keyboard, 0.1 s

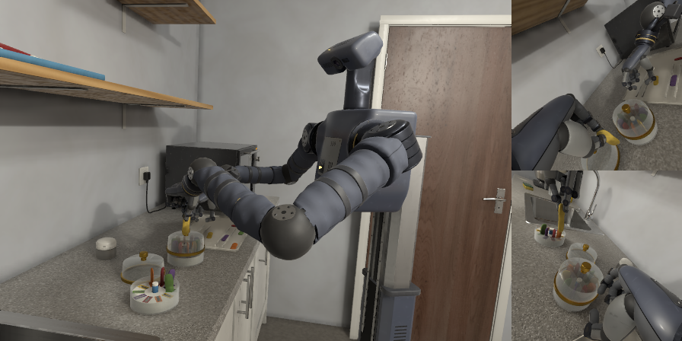R -177 356 1157, 1 95 -31, -79 -18 -58, 15, tips 17 26 106, 17 68 108, 6 44 74, -10 40 66, -21 39 60. L -193 269 943, -11 94 31, 60 31 -73, 0, tips 15 -38 125, 16 -52 126, 7 -44 66, -10 -42 58, -21 -41 53. Base. Camera 463, 1 13 99, 100 -5 0

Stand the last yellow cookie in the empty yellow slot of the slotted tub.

R> a1 f8 w22 i1 q5 j3 L> a5 f1 s8 q7 l1
